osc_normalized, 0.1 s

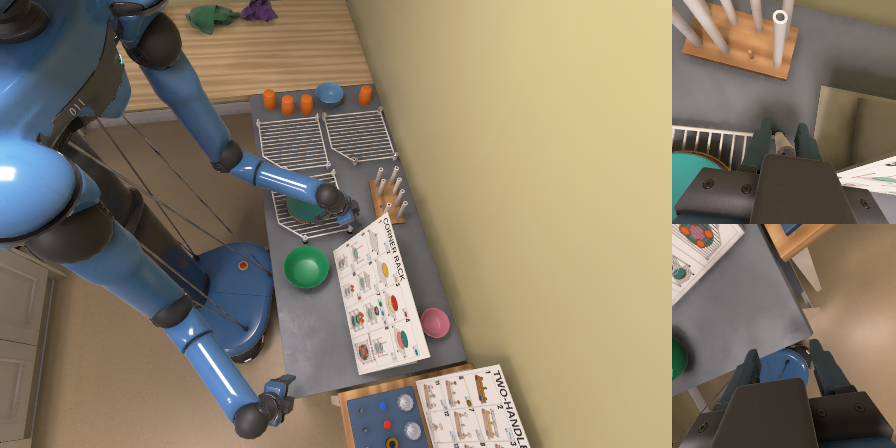R 410 -417 900, 27 27 -92, -4 -96 -29, 64. L 580 140 899, 48 13 -87, 26 -96 0, 32. Base. Camera 467 -425 1997, 4 44 -90, 100 6 7

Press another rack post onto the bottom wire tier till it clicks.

[0.000, 0.000, 0.000, 0.000, 0.000, 0.000, -0.36, 0.000, 0.003, 0.103, 0.000, 0.000, 0.000, 0.32, 0.000, 0.000, 0.000]
